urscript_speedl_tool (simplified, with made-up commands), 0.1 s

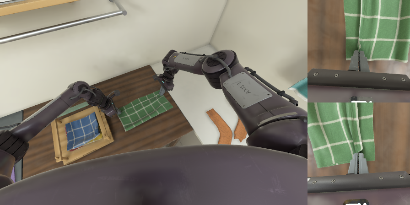R 52 699 470, -23 96 -18, -46 5 89, 2. L -215 698 330, 29 95 9, 47 -6 -88, 2. Base. Head -8 60. Camera 1499, 0 87 49, 100 0 0

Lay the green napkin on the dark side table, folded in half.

right: speedl(in_tool([0.000, 0.000, 0.000, 0.00, 0.00, 0.00]), a=5)
right: rq_move(248)
left: speedl(in_tool([0.000, 0.000, 0.000, 0.00, 0.00, 0.00]), a=5)
left: rq_move(248)
set_base([0.000, 0.000, 0.00])
set_head([0.00, 0.00])
